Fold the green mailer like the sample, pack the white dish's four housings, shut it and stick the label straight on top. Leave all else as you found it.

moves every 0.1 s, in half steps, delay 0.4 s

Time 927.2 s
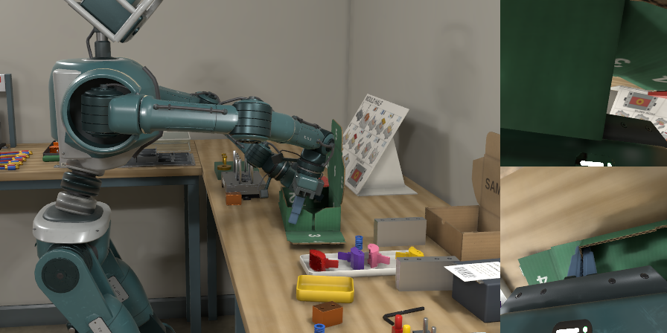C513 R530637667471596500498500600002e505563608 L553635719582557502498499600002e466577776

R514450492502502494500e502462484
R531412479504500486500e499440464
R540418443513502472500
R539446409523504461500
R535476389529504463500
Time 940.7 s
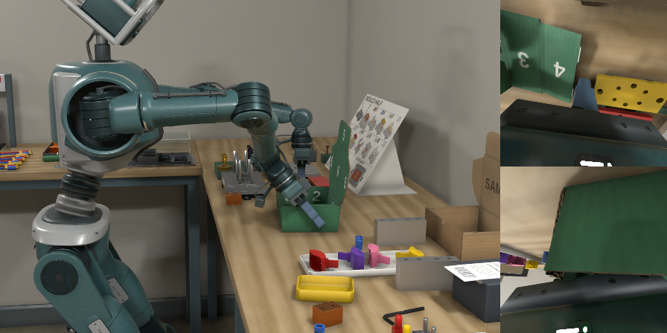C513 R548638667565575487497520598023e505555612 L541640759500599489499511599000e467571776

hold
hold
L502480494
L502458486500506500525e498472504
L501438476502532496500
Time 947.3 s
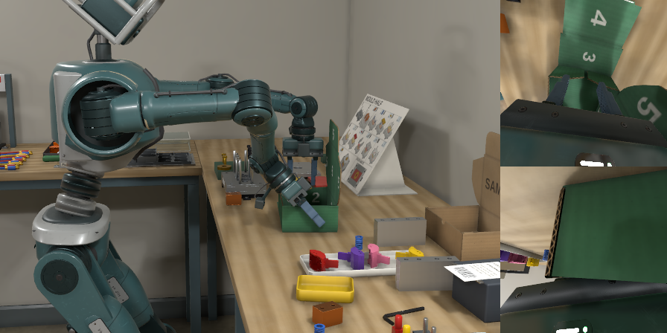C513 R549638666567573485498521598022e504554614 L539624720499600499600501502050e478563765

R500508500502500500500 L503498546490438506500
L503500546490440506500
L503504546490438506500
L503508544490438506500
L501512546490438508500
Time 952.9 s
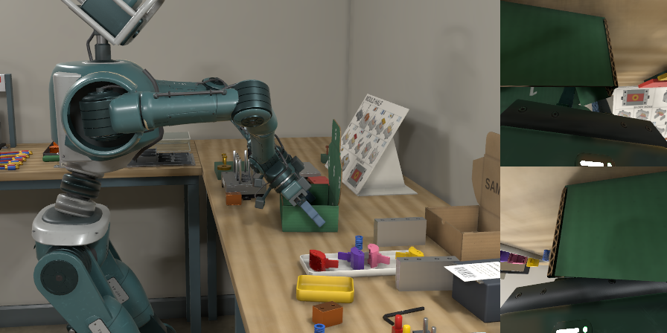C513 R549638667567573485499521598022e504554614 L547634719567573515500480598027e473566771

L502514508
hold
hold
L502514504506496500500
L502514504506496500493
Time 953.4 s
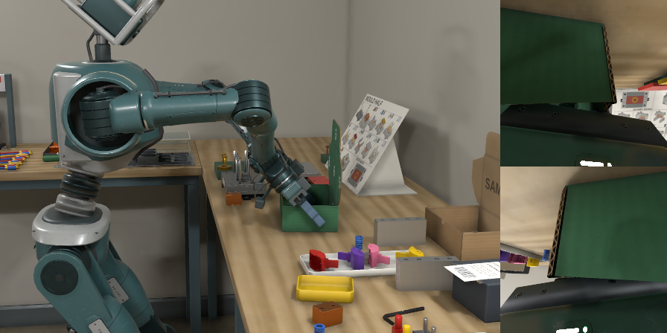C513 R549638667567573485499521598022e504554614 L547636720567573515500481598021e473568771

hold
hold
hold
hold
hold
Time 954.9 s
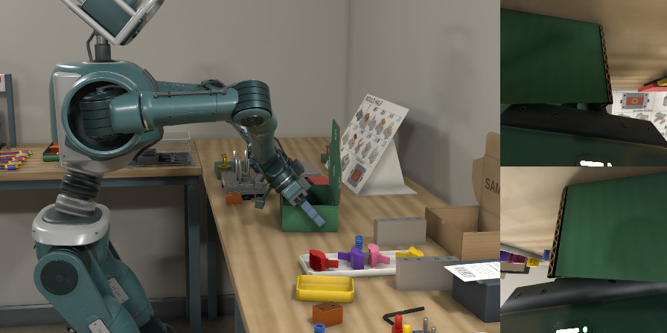C513 R549638667567573485499521598022e504554614 L547637720567573514500481598017e472568772

L504524502504496498500
hold
L504522500
L504528500
L504534500
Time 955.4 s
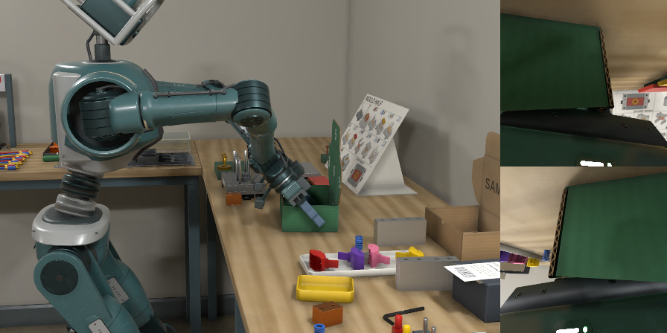C513 R548638667567573485499521598022e504554614 L547638720566574515500480598025e473568771

L504538500
L504540500
hold
L504536500
L504524500
L504510500502498494497
L504506500
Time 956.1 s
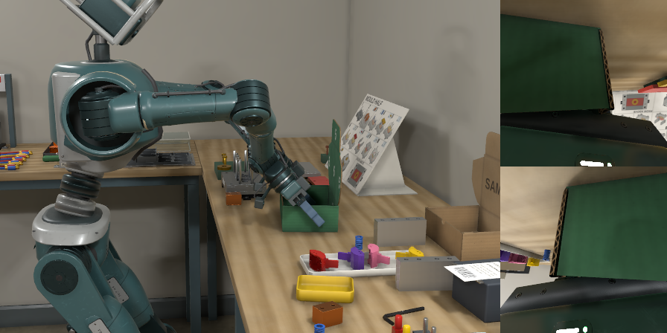C513 R548637667567573485499521598022e504554614 L547638720566574515500480598025e473569771

L506504502
hold
hold
hold
hold
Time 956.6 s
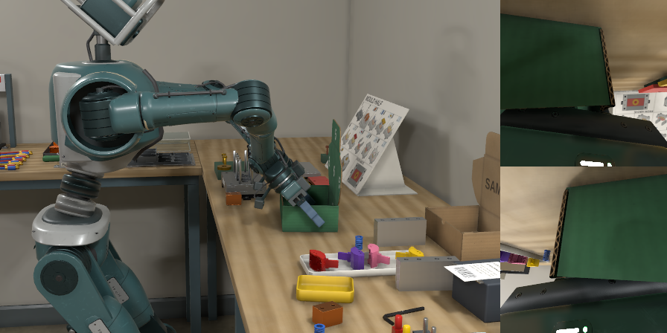C513 R548638667567573486499521598022e504554613 L547638720565575515501480598022e473569771

hold
L502516502502498498503e504504494
L502526502e506508490
L502534502
L502542502
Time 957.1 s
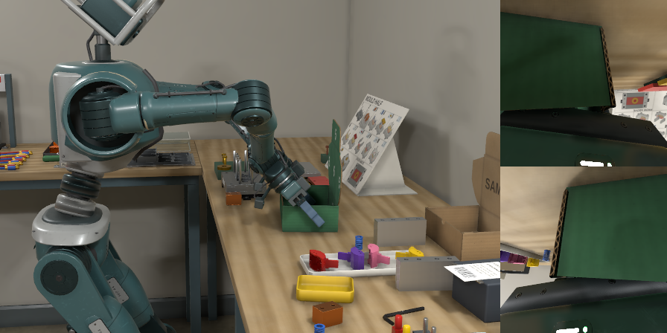C513 R548638667567573486499521598022e504554614 L547637720566573516500479598022e473569771

L502544502
L502546502500498498500
L504546502
L504542502
L504526502
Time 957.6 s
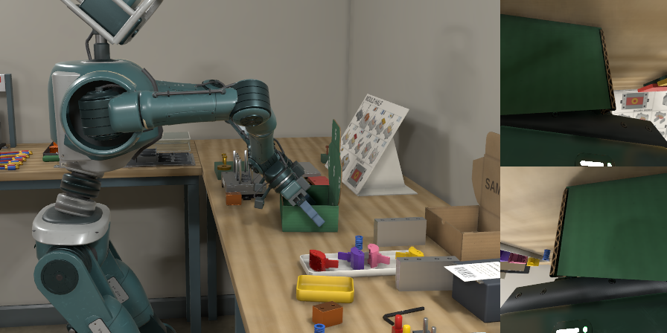C513 R548637667567572486499521598022e504554614 L547638720566573516500479598025e473568770

L504510502502498494497
L506504502502498492500
L506502502
hold
hold
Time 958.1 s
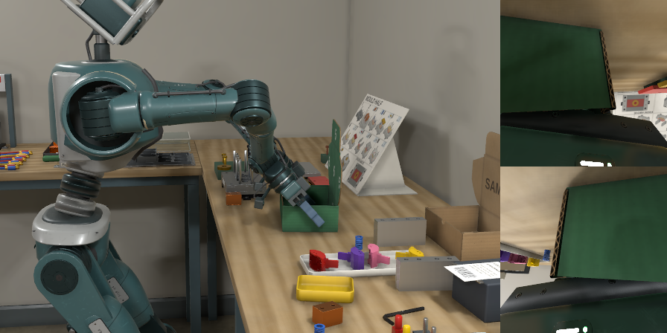C513 R548638667567573485499521598022e504554614 L547638720564575515501480598025e473568770

L504506502500498496497
L504506502500498498496
hold
hold
hold
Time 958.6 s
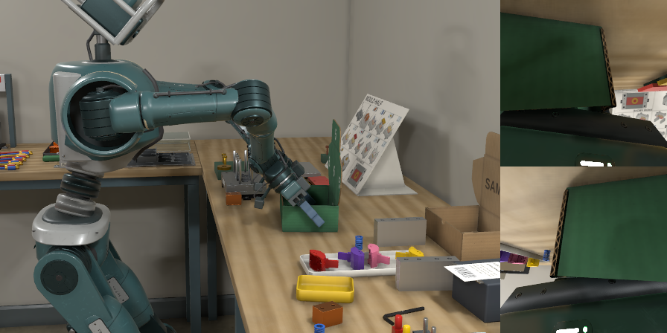C513 R548638667567573486499521598022e504554613 L547637720566573516500479598022e473568771

L504508500
L504510500500500498490
L502510500500500498490
hold
hold
L504512500506498498495
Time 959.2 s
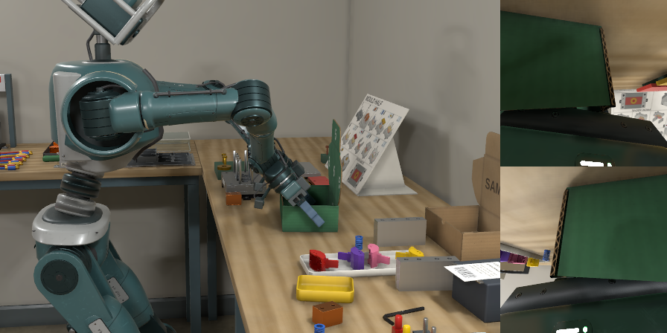C513 R548638667567573486498521598022e504554614 L547637720566573516499479598020e473568771

L504512502506498498495
L502518502
L502522502
L502526500
L502526500506498498510
L502528502506498498508
hold
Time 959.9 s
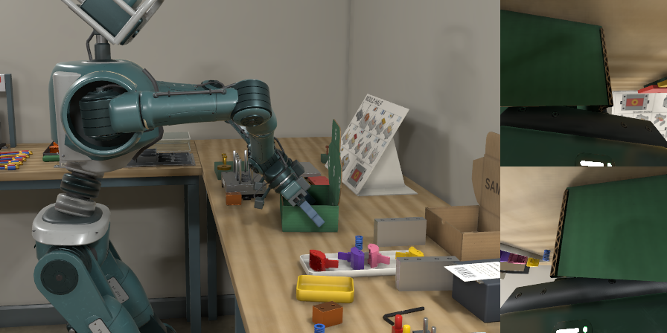C513 R548638667567573486498521598022e504554614 L547637720566574514500482598017e472568772

hold
hold
L504528500
L504534500
L504538500
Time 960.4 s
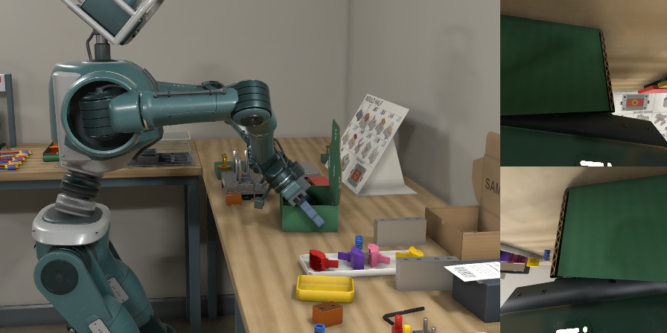C513 R548638667567573486499521598022e504554614 L547638720566574515500480598025e473569771

L504538500
L504538500
L504534500
L504520500e502508496
L504506500502498494497e502500498
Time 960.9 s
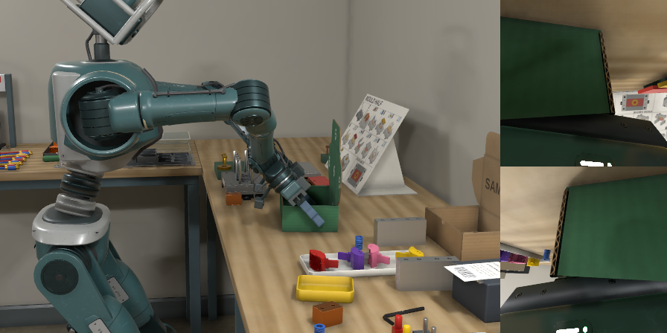C513 R548637667567572486499521598022e504554614 L547639720566574515500480598025e473569771

L504502500
L504500500
hold
hold
hold
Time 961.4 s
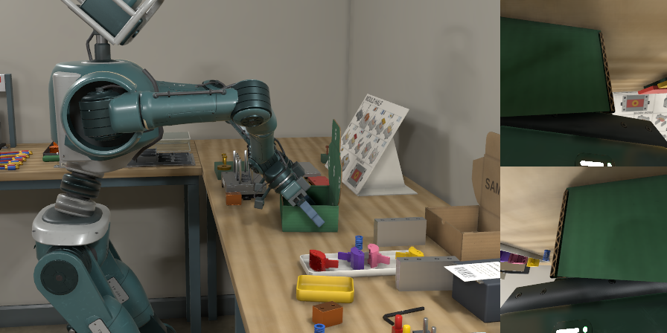C513 R548638667567573486499521598022e504554613 L547638720565575515500480598022e473568771

hold
hold
R502500500500498500507 L502498500500500500507
R500492500 L500488500
R494474500 L496470500
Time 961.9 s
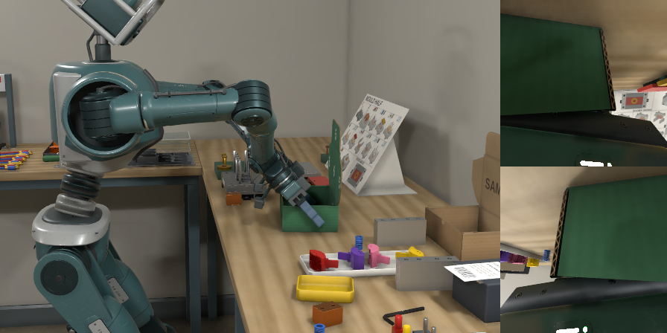C513 R548638667567573486498521598022e504554613 L547638720567573516499479598022e473568771

R482456501502500502500 L486454498498498500500
R460436501516502512500 L462434499484496510500
R444422492527506521511e495474462 L448420504473500521507e456448549
R461426461527522519500e485452417 L475420521489520534500e467428535
R486440428522536513500e480460419 L515426534507542540500e486428510
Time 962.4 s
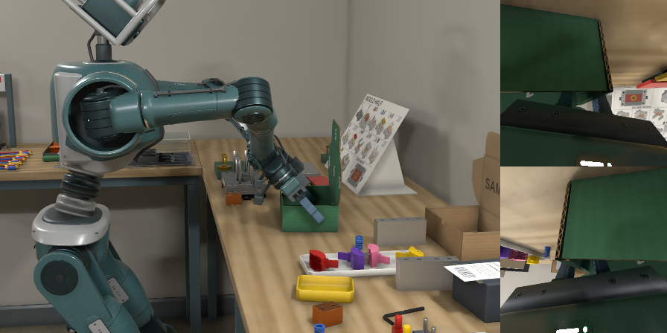C513 R547634667567573486498521598029e504552612 L546633720566573516499479598029e473567772

R501460410516546510500e480476423 L535432543511556540500
R503480402512548510500e480490429 L531436547505562532500
R501492398510550510500e480500433 L522440553499568524500
R501500394508550510500e478504433 L525446549492572514500
R503506390508552510500e474508431 L533452543484574508500
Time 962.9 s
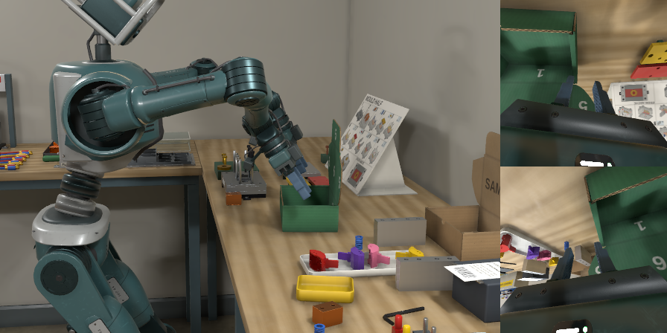C513 R539616656555583490515502599040e501541595 L542613725546589501521487597036e465553779

R503512390508552510500e472512435 L535466533480574501500
R503516394508550510500e472514441 L533478519476568497500
R501516400506548508500e474514449 L532486509474562495500
R500522420506540508500e481516463 L526496501476552493500
R502528446504532506500 L516506492480540491500
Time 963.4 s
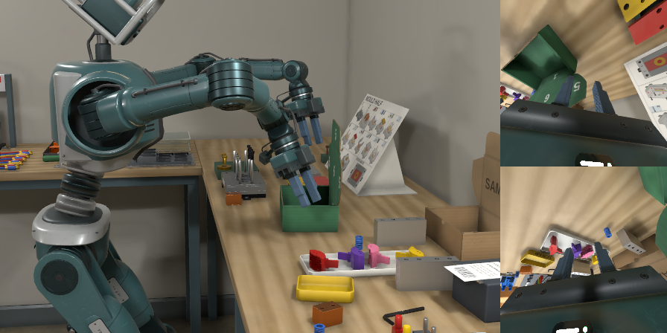C513 R540615628539589476559497581040e495541576 L550599738523593473576500565036e465549779

R501530460504528506500 L510510490484532492500
R501530464504526504500 L510512490484530494500
R503532464504526504500 L512512488484530494500
R503526470502522504500 L508510488488522494500
L502504496494510496500
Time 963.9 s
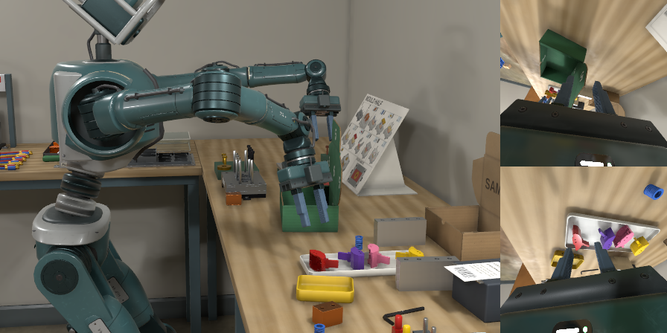C513 R540621607521593469585498553040e489545564 L556597739507584446598505520036e476555768

hold
R500498502
hold
hold
hold
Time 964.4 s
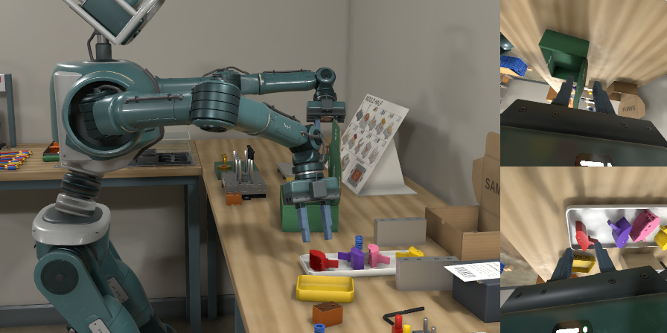C513 R540626600513594468593500537040e489549562 L557600736500577436600502501036e484558754

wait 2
R502528494500502500500
R502554490
R502556490500502500500
R502538494500500500479e504510504
R500520496
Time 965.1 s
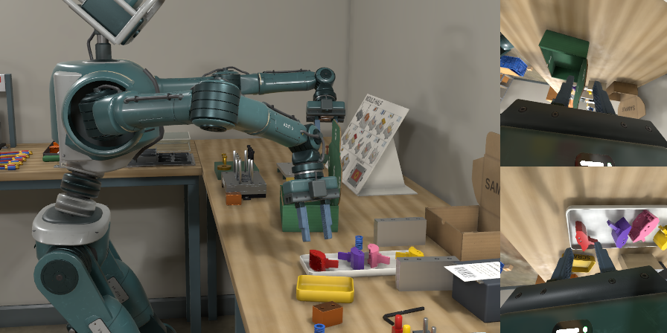C513 R540626600513594468593500538040e489549562 L557600736500577437600502502036e484558754

hold
R500502500
hold
hold
R500500500
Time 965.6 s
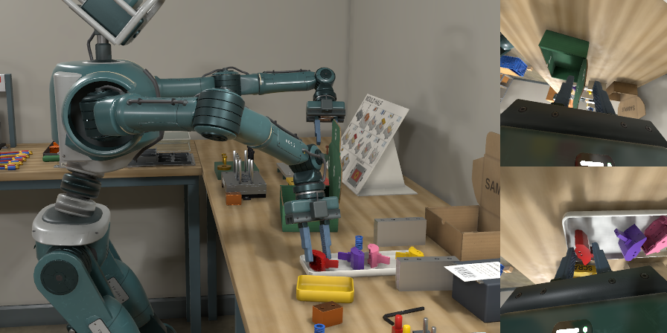C513 R541637598512594468593500537032e490553563 L557600736500577437600501502036e484559755

R500494502
R498484504
R498468506
R498452512502496500500
R499432546504474500500
R495422584504450502500e505460518
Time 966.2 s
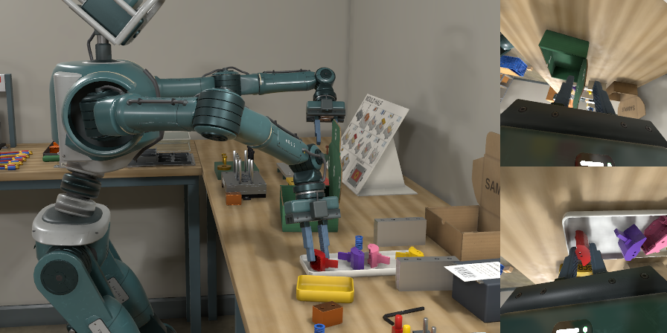C513 R541636598512594468593500537023e490553563 L557600736500577437600502502036e484559754

R496434614502438502500e519462539
R498456630504438500500e528472555
R498472638504440498500
R498476640504442496500
R498480640506440494500
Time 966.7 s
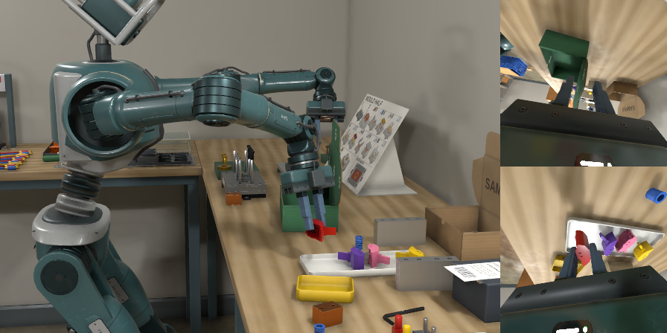C513 R540620611519595474581500559023e490547564 L557600736500577437600502502036e484559754

R500482638506438492500e524494571
R506486638504436492500e522496575
R514492636502432494500e522508581
R528524619494430498500e521530585
R539552593488432500500e517542583
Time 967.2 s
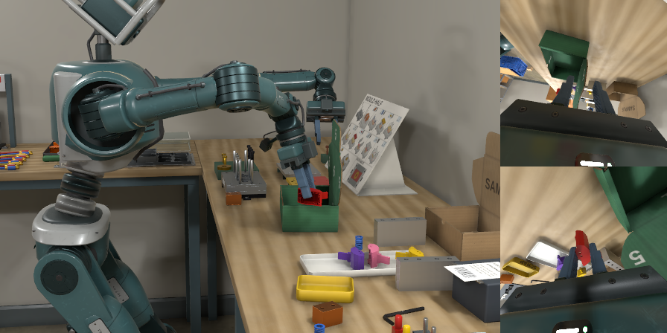C513 R539613648532595493536495593023e498542582 L557600737500577437600502502036e484558754

R528544551490456500500
R512518514
hold
hold
hold
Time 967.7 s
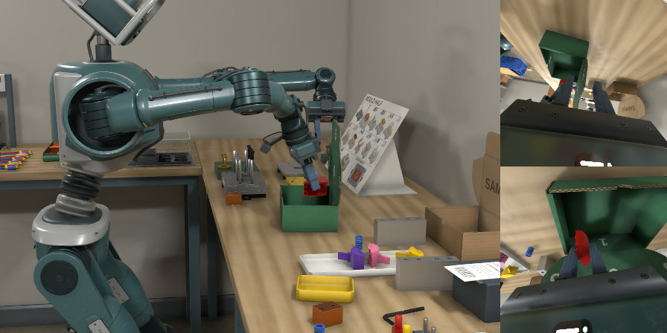C513 R545617678533594509480498598023e504547604 L557600737500577437600501502036e484559754

hold
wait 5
R504534500
R508568500
R510578502
R508562502
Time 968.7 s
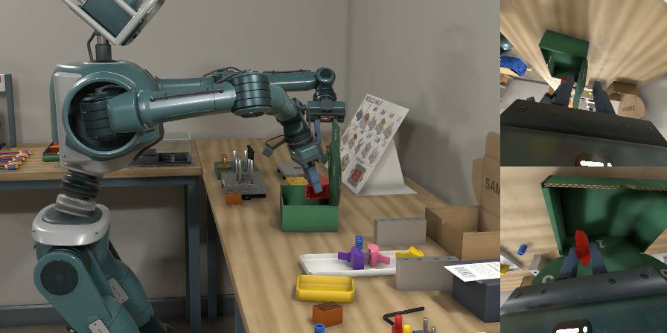C513 R546619680533594509473500596023e504548606 L557600736500577437600502502036e484559754

R504544502e502520514
R502526502500500500511
R502512500
hold
hold
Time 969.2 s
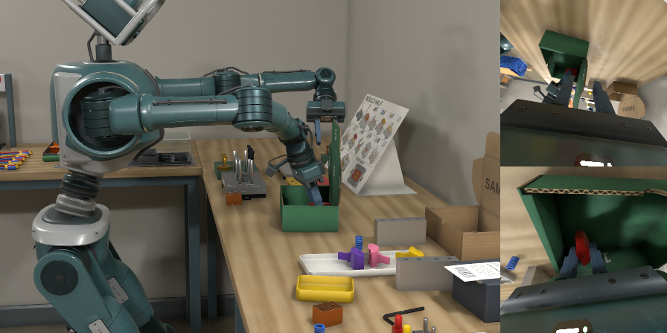C513 R548633680533594509474500596023e505557608 L557600736500577437600502502036e484559754

hold
R500498500
R500490500
R496464500
R492436496500504500500
R491412478502526496500
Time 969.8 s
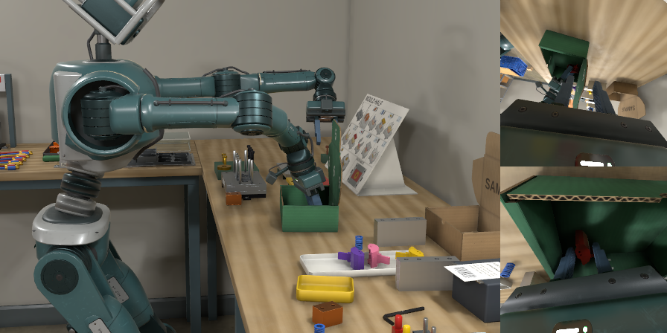C513 R548637680533594509474500596034e505558610 L557600736500577437600502502036e484558755

R489404458506550492503e491434468
R490424424508562492500e486440444
R493452394508562496500e482460421
R500476376508560498500e481478415
R506488372506558500500
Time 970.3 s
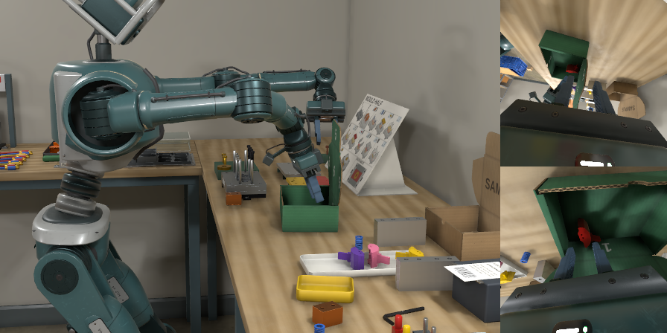C513 R547622677536593506486499599034e504552606 L557600737500577437600502502036e484558755

R514496374504558502500
R524502377502560504500
R536510379500562508500e485506460
R542516381500564508500e491508474
R546522385498564508500e496514486
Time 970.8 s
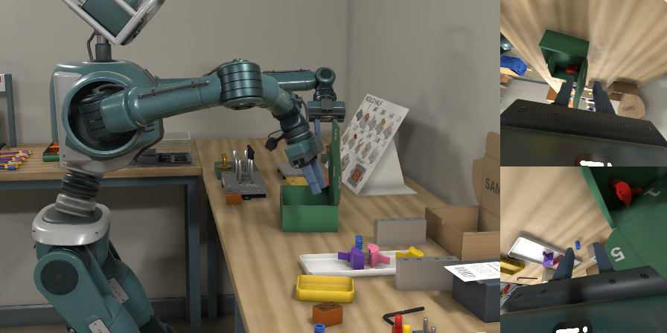C513 R546611647538592491541492591037e500542587 L557600736500577437600501502036e484558754

R546534387498566508500
R541554401498566508500
R531568419496564506500
R517548455496540504500
R506518486
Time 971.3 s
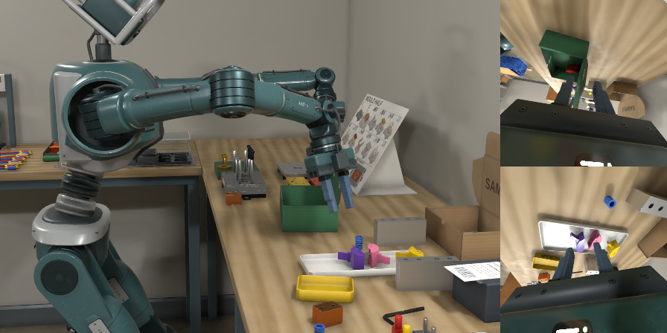C513 R557616615521594473585496552037e496544576 L557600736500577437600501502036e484559755

R500500502500500498500
hold
hold
hold
hold
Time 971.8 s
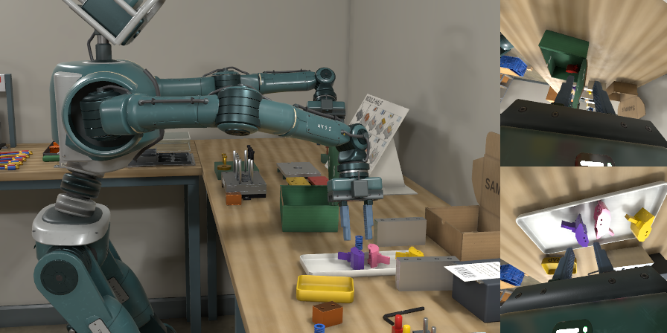C513 R562626601505594466598501517037e499553579 L557600737500577437600501502036e484559754

hold
hold
R500500502
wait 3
R498528496
R498554492
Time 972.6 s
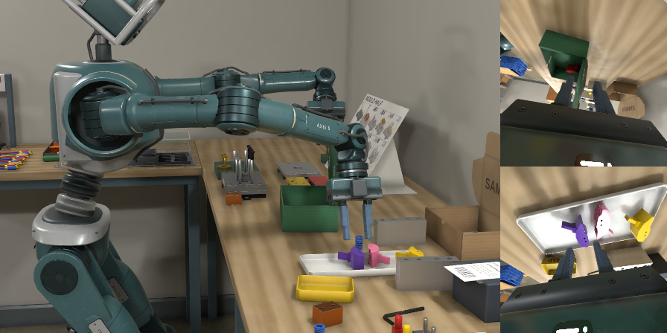C513 R562626601506594466598500518037e499553579 L557600736500577437600502502036e484559754

R498556490
R500538492500500500483e502514504
R500520496
hold
R500502500
hold
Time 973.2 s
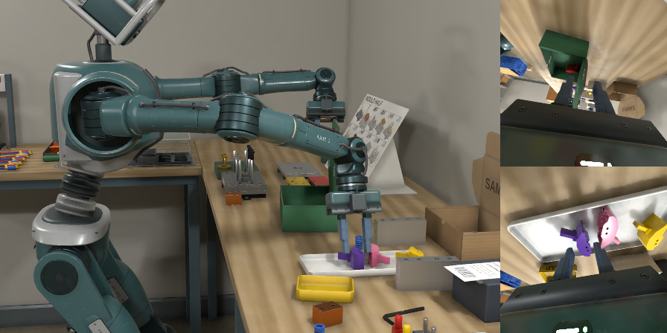C513 R562635600506594466598500518037e499558579 L557600736500577437600502502036e484559754

hold
R500500500500500500496
R500494500
R500484502
R498468506
R496452514500496500500
R485430540504476496500
